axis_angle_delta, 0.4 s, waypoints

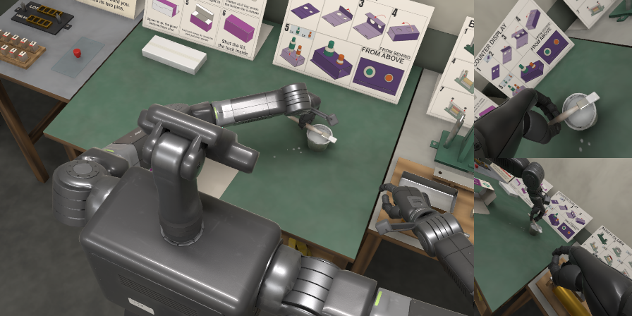R 389 -319 937, 16 15 -98, 89 40 21, 0, tips 32 78 95, 29 110 121, 5 40 64, -10 38 59, -22 37 54. L 626 -26 865, 2 8 -100, -99 11 -1, 8, tips 15 -35 124, 24 -58 125, 6 -59 125, -10 -40 59, -21 -40 53. Base. Camera -314 -233 1976, 54 24 -81, 42 -91 1

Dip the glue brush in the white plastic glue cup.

right position: 0.0 -0.1 0.0; thumb: 0.0 0.0 0.1; index: 0.0 0.0 0.0; middle: 0.0 0.0 0.0; ring: 0.0 0.0 0.0; little: 0.0 0.0 0.0
left position: 0.3 0.0 2.0; gripper: 0.0; thumb: 0.1 -1.0 -0.3; index: -0.1 0.6 -0.2; middle: 0.0 0.5 -0.2; ring: 0.0 -0.1 -0.1; little: 0.0 0.0 -0.1
base: 0.0 -0.1 0.0
